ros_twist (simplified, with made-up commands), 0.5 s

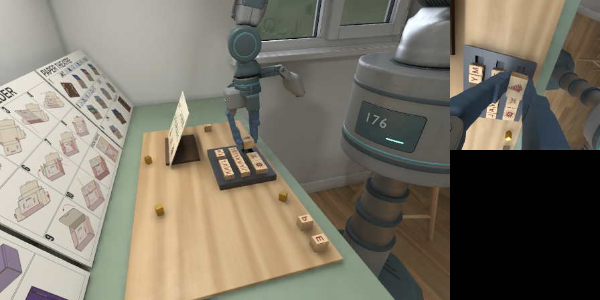R 396 -227 67, -9 4 -100, -93 34 10, 29. Base. Camera 768 242 381, -44 -74 -51, -84 53 -4

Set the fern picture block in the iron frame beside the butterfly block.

twist: {linear: {x: -0.006, y: -0.002, z: -0.004}, angular: {x: 0.00, y: 0.00, z: 0.03}}
gripper: {position: 0.020}
cmd_vel: {linear: {x: 0.000, y: 0.000}, angular: {z: 0.000}}
